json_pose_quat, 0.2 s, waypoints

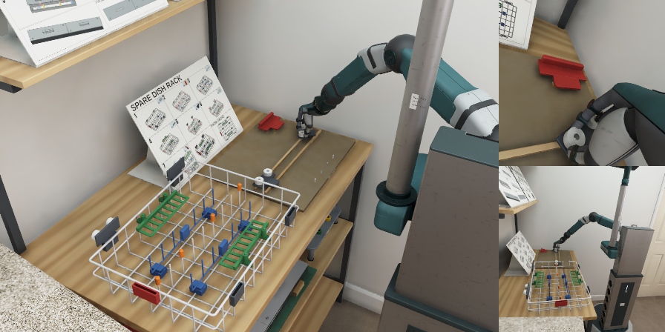R 428 613 40, -10 9 -99, 68 73 0, 7, tips 11 30 123, 22 62 125, 6 43 66. Base. Camera -998 16 998, 70 40 -58, 50 -87 0
{"arm": {"position": [0.428, 0.613, 0.040], "rotation": [0.064, -0.367, -0.928, -0.024], "gripper": 0.007, "thumb": [0.011, 0.030, 0.123], "index": [0.022, 0.062, 0.125], "middle": [0.006, 0.043, 0.066]}, "base": [0.000, 0.000, 0.000]}

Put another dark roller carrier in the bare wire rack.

{"arm": {"position": [0.427, 0.610, 0.061], "rotation": [0.058, -0.355, -0.933, -0.017], "gripper": 0.000, "thumb": [0.022, 0.055, 0.113], "index": [0.020, 0.037, 0.114], "middle": [0.006, 0.043, 0.063]}}
